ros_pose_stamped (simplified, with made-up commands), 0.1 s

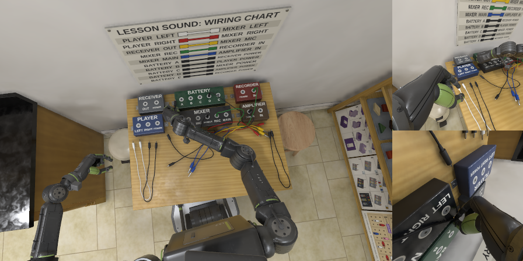R 653 2 873, 66 -45 -60, 25 89 -39, 0, tips 13 45 122, 16 58 124, 7 44 66, -9 40 59, -21 40 53. L 436 336 1033, -13 -60 -79, -98 19 1, 6, tips 15 -32 124, 15 -62 126, 6 -43 74, -10 -40 66, -22 -39 60. Base. Camera 283 -8 1965, 21 -5 -98, -26 -96 0
right_pose: {position: {x: 0.6529, y: 0.0018, z: 0.8725}, orientation: {x: 0.038, y: 0.893, z: -0.237, w: 0.380}}
right_gripper: {position: 0.0000}
right_thumb: {thumb_x: 0.0128, thumb_y: 0.0453, thumb_z: 0.1224}
right_index: {index_x: 0.0160, index_y: 0.0578, index_z: 0.1240}
right_middle: {middle_x: 0.0067, middle_y: 0.0442, middle_z: 0.0662}
right_ring: {ring_x: -0.0095, ring_y: 0.0402, ring_z: 0.0588}
right_little: {little_x: -0.0212, little_y: 0.0397, little_z: 0.0531}
left_pose: {position: {x: 0.4361, y: 0.3362, z: 1.0331}, orientation: {x: 0.602, y: -0.729, z: 0.202, w: 0.255}}
left_gripper: {position: 0.0058}
left_thumb: {thumb_x: 0.0152, thumb_y: -0.0318, thumb_z: 0.1242}
left_index: {index_x: 0.0153, index_y: -0.0618, index_z: 0.1256}
left_middle: {middle_x: 0.0064, middle_y: -0.0433, middle_z: 0.0742}
left_ring: {ring_x: -0.0096, ring_y: -0.0404, ring_z: 0.0663}
left_little: {little_x: -0.0215, little_y: -0.0393, little_z: 0.0596}
base: {forward: 0.0000, left: 0.0000, turn_left: 0.000}

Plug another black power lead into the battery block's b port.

right_pose: {position: {x: 0.6525, y: 0.0012, z: 0.8741}, orientation: {x: 0.038, y: 0.894, z: -0.237, w: 0.379}}
right_thumb: {thumb_x: 0.0168, thumb_y: 0.0543, thumb_z: 0.1194}
right_index: {index_x: 0.0173, index_y: 0.0495, index_z: 0.1213}
right_middle: {middle_x: 0.0067, middle_y: 0.0442, middle_z: 0.0632}
right_ring: {ring_x: -0.0095, ring_y: 0.0411, ring_z: 0.0565}
right_little: {little_x: -0.0210, little_y: 0.0403, little_z: 0.0525}
left_pose: {position: {x: 0.4361, y: 0.3361, z: 1.0330}, orientation: {x: 0.602, y: -0.729, z: 0.202, w: 0.255}}
left_gripper: {position: 0.0060}
left_thumb: {thumb_x: 0.0149, thumb_y: -0.0318, thumb_z: 0.1243}
left_index: {index_x: 0.0152, index_y: -0.0621, index_z: 0.1255}
left_middle: {middle_x: 0.0063, middle_y: -0.0433, middle_z: 0.0743}
left_ring: {ring_x: -0.0096, ring_y: -0.0404, ring_z: 0.0664}
left_little: {little_x: -0.0216, little_y: -0.0393, little_z: 0.0588}
base: {forward: -0.0001, left: 0.0000, turn_left: 0.000}
